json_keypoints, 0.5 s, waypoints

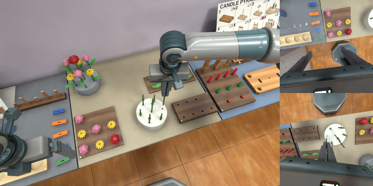R 586 -92 197, 0 -3 -100, 27 96 -3, 5. L 443 355 244, 0 0 -100, 0 -100 0, 128. Base. Camera 298 90 793, 47 -12 -88, -29 -96 -2
{"right": {"points": [586.9, -88.5, 316.7, 583.2, -103.7, 197.1, 589.7, -80.0, 196.4]}, "left": {"points": [442.7, 355.2, 364.3, 442.6, 281.0, 244.4, 442.4, 429.0, 244.2]}, "base": [0.0, 0.0, 0.000]}

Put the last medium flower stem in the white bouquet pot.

{"right": {"points": [587.9, -87.5, 311.3, 585.3, -100.1, 191.5, 590.6, -80.8, 191.1]}, "left": {"points": [442.5, 354.6, 364.5, 442.3, 280.3, 244.7, 442.2, 428.3, 244.4]}}
